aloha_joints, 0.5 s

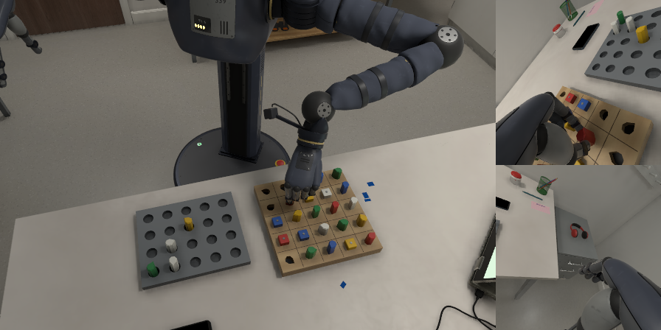R joints 89 67 -54 120 78 -97 47, 475 -294 1062, 0 0 -100, 100 0 0, 96, tips 15 -12 123, 21 106 124, 4 106 125, -13 107 122, -28 104 102. L joints 68 82 -87 132 39 -58 66, 441 309 798, 2 0 -100, -100 -1 -2, 5, tips 15 -32 124, 16 -58 125, 7 -45 62, -10 -42 56, -22 -42 51. Torso joints 585. Camera 944 346 1526, -60 -18 -78, -30 96 1
[1.179, 1.427, -1.520, 2.306, 0.686, -1.013, 1.153, 0.05, 0.015, -0.032, 0.124, 0.016, -0.058, 0.125, 0.007, -0.045, 0.062, -0.010, -0.042, 0.056, -0.022, -0.042, 0.051, 1.553, 1.170, -0.937, 2.090, 1.365, -1.700, 0.827, 1.00, 0.015, -0.012, 0.123, 0.021, 0.106, 0.124, 0.004, 0.106, 0.125, -0.013, 0.107, 0.122, -0.028, 0.104, 0.102, 0.585]

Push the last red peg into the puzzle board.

[1.164, 1.421, -1.527, 2.298, 0.663, -1.001, 1.165, 0.00, 0.016, -0.046, 0.120, 0.018, -0.045, 0.121, 0.007, -0.044, 0.063, -0.010, -0.042, 0.056, -0.021, -0.042, 0.051, 1.553, 1.169, -0.937, 2.089, 1.364, -1.700, 0.827, 1.00, 0.015, -0.012, 0.123, 0.021, 0.106, 0.124, 0.004, 0.106, 0.125, -0.013, 0.107, 0.122, -0.028, 0.104, 0.102, 0.585]
